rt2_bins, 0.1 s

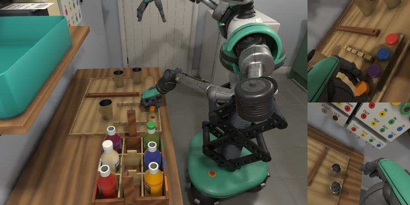R 484 -3 371, 0 0 -100, 100 0 0, 96, tips 15 -12 123, 21 106 124, 4 106 125, -13 107 122, -28 104 102. L 440 246 42, -1 1 -100, -95 30 1, 21, tips 15 -29 124, 24 -65 125, 6 -65 125, -10 -40 62, -21 -39 57. Base. Camera 299 1026 641, 14 -80 -58, -99 -17 0

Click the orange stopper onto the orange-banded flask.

0 128 128 128 128 128 128 0 128 128 128 128 128 128 128 128 128 128 128 128 128 128 128 127 134 137 128 128 128 240 128 128 128 128 128 128 128 128 128 128 128 127 128 128 128 128 128 128
